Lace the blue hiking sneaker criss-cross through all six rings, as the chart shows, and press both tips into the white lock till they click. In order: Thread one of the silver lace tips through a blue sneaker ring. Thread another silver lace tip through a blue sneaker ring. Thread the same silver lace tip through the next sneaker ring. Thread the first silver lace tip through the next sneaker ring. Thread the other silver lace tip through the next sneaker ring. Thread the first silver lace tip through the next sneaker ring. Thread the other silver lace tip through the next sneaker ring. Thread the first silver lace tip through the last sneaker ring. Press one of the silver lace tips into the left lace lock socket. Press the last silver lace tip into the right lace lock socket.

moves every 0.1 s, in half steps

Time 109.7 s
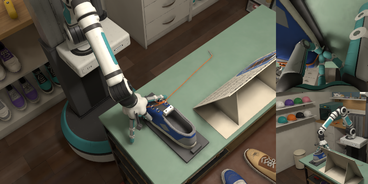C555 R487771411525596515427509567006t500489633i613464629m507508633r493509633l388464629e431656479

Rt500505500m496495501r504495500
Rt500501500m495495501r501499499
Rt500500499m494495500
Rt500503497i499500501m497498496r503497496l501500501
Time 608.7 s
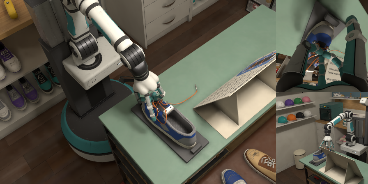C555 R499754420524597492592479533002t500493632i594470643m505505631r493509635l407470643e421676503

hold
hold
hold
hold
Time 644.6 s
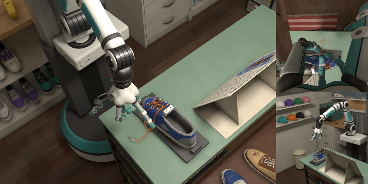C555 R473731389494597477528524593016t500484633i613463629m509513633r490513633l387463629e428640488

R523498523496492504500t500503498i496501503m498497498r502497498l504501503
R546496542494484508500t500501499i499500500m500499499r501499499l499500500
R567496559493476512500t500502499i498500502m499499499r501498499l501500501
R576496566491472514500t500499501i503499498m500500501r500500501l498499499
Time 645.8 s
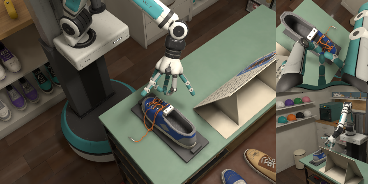C555 R511742419474579444449538577013t500486632i612463630m508512632r491512633l387463629e448644495

R536548530486466543500
R527536523490476533500
R515522513493484520500
R504508506
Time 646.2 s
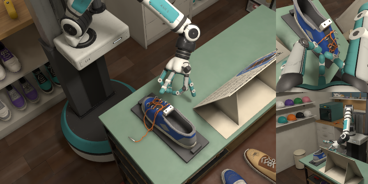C555 R517751423467566432426528562013t500486632i612463630m508512632r491512633l387463629e460650495

R498500502500498502500
hold
hold
hold
hold
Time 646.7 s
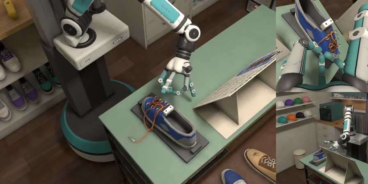C555 R517751423467565432426527561013t500486632i612463630m508512632r491512633l387463629e460650495

hold
hold
hold
hold
R496498500
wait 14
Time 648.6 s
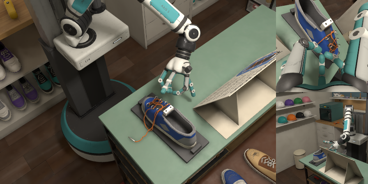C555 R517751423467565432426527561013t500486632i612463630m508512632r491512633l387463629e460650495

R495500490500498504500t500499500m500501500
R493502478500496508500
R490506466501494512500
R488510461501494516500
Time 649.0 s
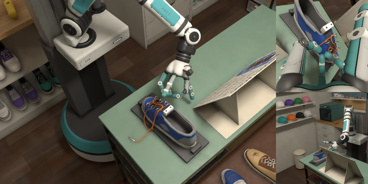C555 R516752419465564431423522559014t500485632i612463630m508512632r491512633l387463629e461651493

R486512467501494512500
R489510477500496506500
R491506486
R494504492
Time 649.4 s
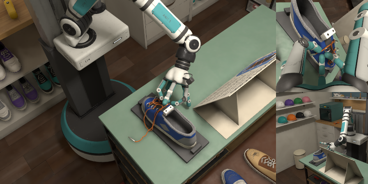C555 R514754413463562430420517557014t500485632i612463630m508512632r491512633l387463629e463653490

hold
R496500498
Rt500501500m500498500r501499500
Rt500505500m498496500r503496500
hold
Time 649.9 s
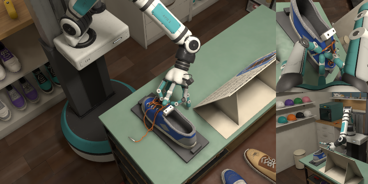C555 R514755413463562430420517557011t500486632i612463630m508511633r493510632l387463629e463654490

Rt500504501m497496500
Rt500504501m497496500r503497501
Rt500504501m499500500r503497501
Rt500505500r504496502
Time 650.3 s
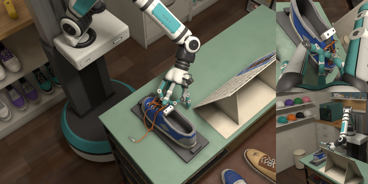C555 R514754413463562430420517557002t500492633i612463630m507508634r494506633l387463629e463653490

Rt500505500r504496502
Rt500505500r505495501
Rt500502498m497497498r503498498l500500501
Rt500505495i498501502m495495496r504496496l503501503
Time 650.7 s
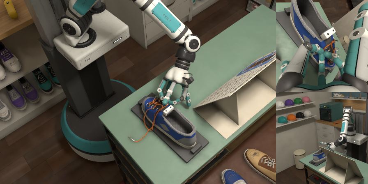C555 R514754414464562430420517557001t500494635i612463630m507509634r495505635l387463629e463653490

Ri494502505r504495496l506502505
Ri493502506l506502505
Ri494502505l506502505
Ri497501502l506502505
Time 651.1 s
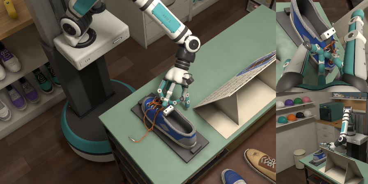C555 R514754414464562430420517557000t500494634i603467638m507508633r495505634l394466635e463653490

Rl506502505
Rl506502504
Ri502499498l506502504
hold
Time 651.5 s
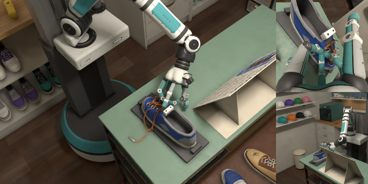C555 R514754414464562430420517557000t500494634i598468641m507508633r495505634l401468640e463653490

Rl505502503
Rt500506495i504499497m496495496r505495496
R498498498t500508493i504499498m495494495r506493495l504501502
R500492504500502498500i503499498l504501502
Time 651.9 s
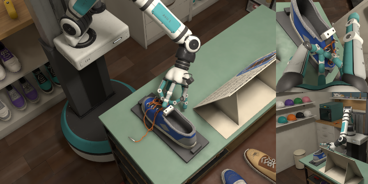C555 R514754414463562431420517557000t500494634i599468641m507508633r495505635l406470643e463653490

R503480514500504494500l504501502
R503468522499508486500i499500500l504501502
R495458526500518470500t500508493r506494495
R489452525500526458500t500506495i498501501m496497496r505496496
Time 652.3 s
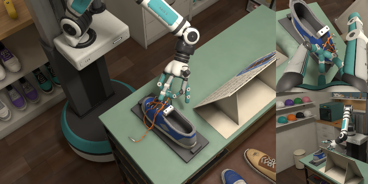C555 R515747418467568434430530565000t500493634i598468641m507507633r495504635l410471645e458650493

R485450523502530454500i496502502
R487454521504532456500i495502503r505495496
R489464515502526466500i495502503
R492476508501518478500t500507494i495501502m495496496
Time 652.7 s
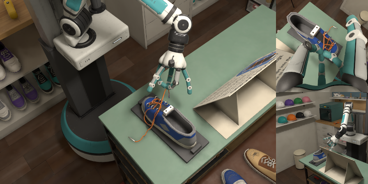C555 R513739422476577440456546577000t500493635i593470643m507507633r495504635l410471645e447643497

R494488504501508490500
R496496502502502498500i497501501
Ri498501501r506494495
Rt500508493
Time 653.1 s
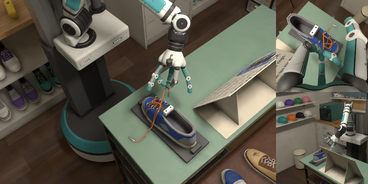C555 R513738423476578442459546579000t500493635i590471645m507507633r495504635l410471645e445642497

Rm495496495
hold
hold
R490490501500502496500
